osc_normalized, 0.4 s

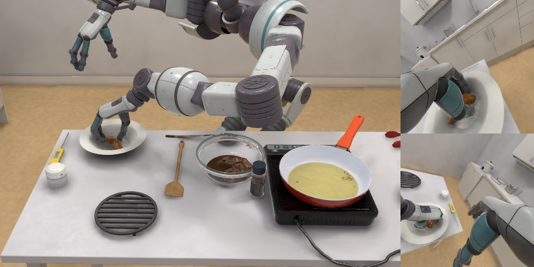R 600 -218 261, 0 0 -100, 100 0 0, 119, tips 21 -14 152, 30 130 154, 6 130 155. L 661 -86 31, 11 -8 -99, -83 55 -14, 39, tips 21 -28 153, 30 -88 155, 6 -88 154. Camera 1394 1134 930, -58 -61 -54, -72 69 0

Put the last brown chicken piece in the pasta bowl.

[0.000, 0.000, 0.000, 0.000, 0.000, 0.000, -1.00, 0.000, 0.000, 0.000, 0.000, 0.000, 0.000, 0.000, 0.000, 0.000, 0.000, 0.000, 0.046, 0.000, 0.000, 0.000, 0.31, 0.000, 0.000, 0.000, 0.000, 0.000, 0.000, 0.000, 0.000, 0.000]
